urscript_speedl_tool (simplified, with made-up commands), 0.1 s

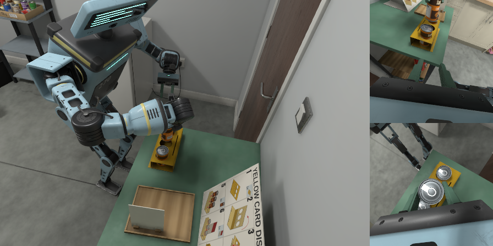R -18 735 697, -27 86 43, 84 -1 54, 54. L -34 786 963, -5 53 -84, -100 -1 5, 40. Base. Camera 1723, 6 71 70, 100 -8 0

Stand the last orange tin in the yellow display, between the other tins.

right: speedl(in_tool([-0.035, 0.000, 0.063, 0.00, 0.00, 0.00]), a=5)
right: rq_move(153)
left: speedl(in_tool([0.000, 0.000, 0.000, 0.00, 0.00, 0.00]), a=5)
left: rq_move(162)
set_base([0.000, 0.000, 0.00])
